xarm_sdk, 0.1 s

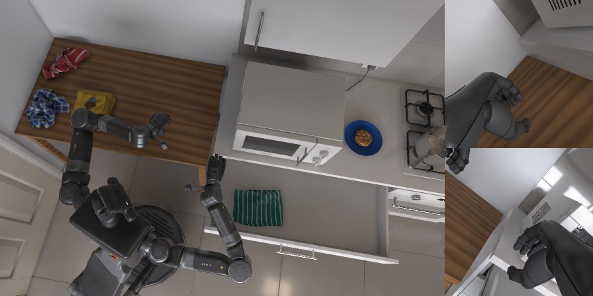R 493 -207 1020, 38 17 -91, 83 37 42, 29, tips 15 24 124, 21 69 125, 4 69 125, -12 69 122, -27 71 109. L 531 81 1020, 20 2 -98, -98 -5 -20, 32, tips 15 -24 124, 21 -70 125, 4 -70 125, -12 -71 122, -28 -73 109. Base. Camera 116 -404 2441, 31 13 -94, 52 -85 5
right.set_servo_cartesian([492.8, -207.2, 1020.2, 155.2, 0.1, 114.0])
right.set_gripper_position(261)
right.move_thumb(14.8, 24.4, 124.0)
right.move_index(21.1, 68.9, 125.3)
right.move_middle(4.0, 68.8, 125.4)
right.move_ring(-12.5, 69.3, 121.9)
right.move_little(-27.2, 71.0, 108.9)
left.set_servo_cartesian([530.9, 81.4, 1020.4, -168.2, 0.5, -87.0])
left.set_gripper_position(281)
left.move_thumb(15.0, -23.6, 124.1)
left.move_index(20.9, -70.4, 125.4)
left.move_middle(4.2, -70.3, 125.3)
left.move_ring(-12.0, -70.9, 121.6)
left.move_little(-27.7, -72.6, 108.8)
base.move(0.0, 0.0, 0.0)

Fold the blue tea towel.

right.set_servo_cartesian([492.4, -207.2, 1020.4, 155.1, 0.1, 114.0])
right.set_gripper_position(259)
right.move_thumb(14.8, 24.5, 124.0)
right.move_index(21.0, 68.8, 125.3)
right.move_middle(3.9, 69.4, 125.6)
right.move_ring(-12.4, 69.4, 121.9)
left.set_servo_cartesian([530.6, 81.3, 1020.5, -168.2, 0.6, -87.0])
left.set_gripper_position(277)
left.move_thumb(15.0, -23.1, 124.4)
left.move_middle(4.2, -70.2, 125.4)
left.move_ring(-12.0, -71.1, 121.6)
base.move(-3.2, 9.8, 6.6)
